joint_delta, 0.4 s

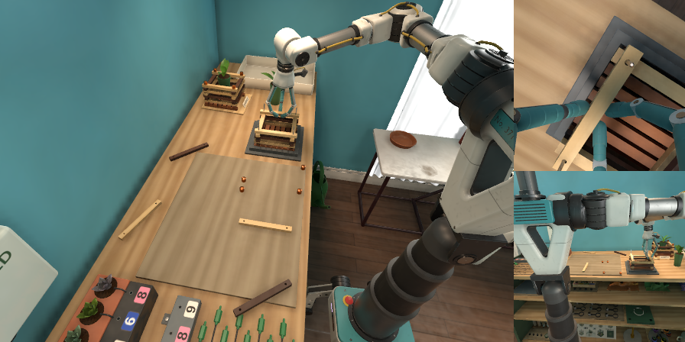R joints 103 85 -114 112 81 -81 -60, 448 -550 91, 1 -10 -99, 5 99 -10, 16, tips 0 -19 199, 11 7 197, -10 6 197. Torso joints 417. Base. Camera 461 407 721, 5 -70 -71, -99 -10 3

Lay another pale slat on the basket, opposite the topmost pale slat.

R503500495501499503501485t500505499i501497500m500496499 B500500500
